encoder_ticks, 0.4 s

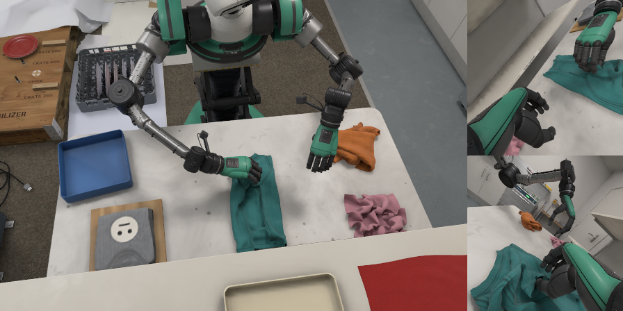R joints 86 39 -75 82 125 -49 -63, 600 -18 54, 5 40 -91, 11 91 41, 21, tips 15 29 125, 21 66 125, 4 64 125, -12 64 122, -27 66 109. L joints 69 42 -34 101 58 -84 9, 617 182 121, 0 1 -100, -88 47 0, 36, tips 15 -22 124, 21 -72 126, 4 -72 126, -13 -72 122, -28 -74 110. Torso joints 121. Base. Camera 1155 -194 1093, -52 11 -85, 18 98 2
3032,2497,1197,2982,3471,1489,1331,21,15,29,125,21,66,125,4,64,125,-12,64,122,-27,66,109,2836,2522,1665,3202,2710,1089,2147,36,15,-22,124,21,-72,126,4,-72,126,-13,-72,122,-28,-74,110,121,0,0,2048

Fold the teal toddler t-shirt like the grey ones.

3027,2504,1200,2983,3473,1486,1326,7,15,37,125,21,58,125,4,58,125,-12,57,122,-28,60,109,2836,2522,1665,3203,2710,1089,2147,36,15,-21,124,21,-73,125,4,-72,125,-13,-71,122,-28,-75,110,121,0,0,2048
